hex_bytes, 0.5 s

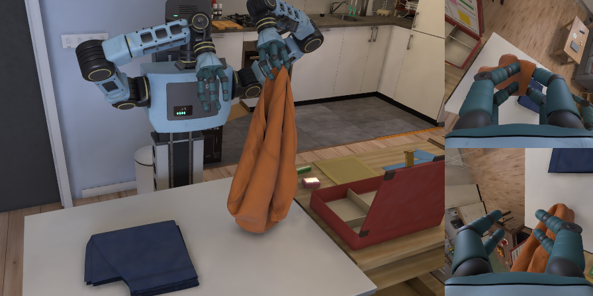R -3 397 1011, 23 77 -60, -27 64 72, 51, tips 19 -34 131, 19 33 131, -19 34 131, -19 -34 131. L 174 341 1093, 23 77 -60, -61 -37 -71, 0, tips 18 9 129, 19 -4 127, -19 -6 128, -19 6 128. Base. Camera 1677, 2 47 88, 100 -4 0

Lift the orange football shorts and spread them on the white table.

800800800800800800895800800800800800800800800800800800800800800800800800800FFF800800800800800800800800800800800800800800800
